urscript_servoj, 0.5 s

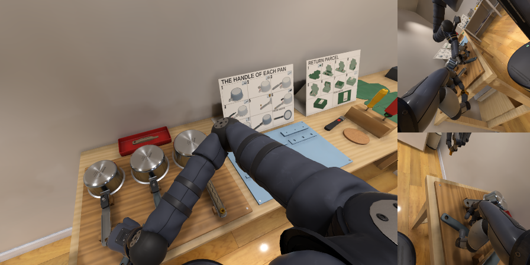R joints 71 3 -114 121 21 -76 83, 297 116 813, 7 -3 -100, 67 74 3, 16, tips 17 25 106, 17 69 107, 6 43 74, -10 40 66, -22 39 60. L joints -50 57 35 110 123 -71 -110, 299 367 857, 30 -30 -91, 1 95 -31, 5, tips 18 -33 107, 18 -60 108, 7 -45 63, -10 -42 56, -22 -42 50. Torso joints 688. Base. Head -23 46. Camera 124 -31 1401, 64 -27 -72, -39 -92 0
servoj([1.2400, 0.0600, -1.9968, 2.1054, 0.3603, -1.3338, 1.4571]) # right
rq_move(213) # right
set_thumb([0.017, 0.025, 0.106]) # right
set_index([0.017, 0.069, 0.107]) # right
set_middle([0.006, 0.043, 0.074]) # right
set_ring([-0.010, 0.040, 0.066]) # right
set_little([-0.022, 0.039, 0.060]) # right
servoj([-0.8642, 1.0012, 0.6112, 1.9275, 2.1398, -1.2451, -1.9135]) # left
rq_move(242) # left
set_thumb([0.018, -0.033, 0.107]) # left
set_index([0.018, -0.060, 0.108]) # left
set_middle([0.007, -0.045, 0.063]) # left
set_ring([-0.010, -0.042, 0.056]) # left
set_little([-0.022, -0.042, 0.050]) # left
set_torso([0.688])
set_base([0.000, 0.000, 0.0000])
set_head([-0.4003, 0.7986])

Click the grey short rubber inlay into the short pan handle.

servoj([1.1813, 0.0632, -2.0151, 2.0741, 0.3037, -1.3330, 1.4535]) # right
set_thumb([0.017, 0.026, 0.106]) # right
set_middle([0.006, 0.044, 0.074]) # right
servoj([-0.8637, 1.0010, 0.6096, 1.9266, 2.1395, -1.2447, -1.9150]) # left
rq_move(255) # left
set_thumb([0.018, -0.044, 0.100]) # left
set_index([0.020, -0.049, 0.102]) # left
set_ring([-0.010, -0.043, 0.056]) # left
set_base([0.000, 0.000, -0.0001])
set_head([-0.4019, 0.7980])
